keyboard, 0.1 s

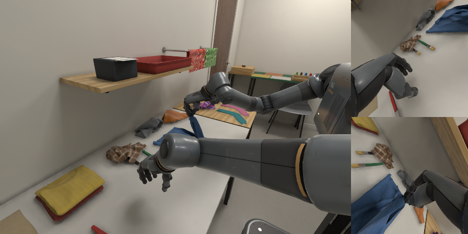R 84 333 735, -2 96 29, -96 -10 28, 0, tips 15 38 124, 24 51 125, 6 51 126, -13 47 121. L -48 415 372, 0 100 -1, 69 -1 -73, 47, tips 17 -15 123, 26 -79 125, 6 -79 124, -15 -78 121. Base. Camera 1317, 1 43 90, 100 -2 0

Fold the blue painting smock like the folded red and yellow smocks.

R> a7 f4 s10 e1 j1
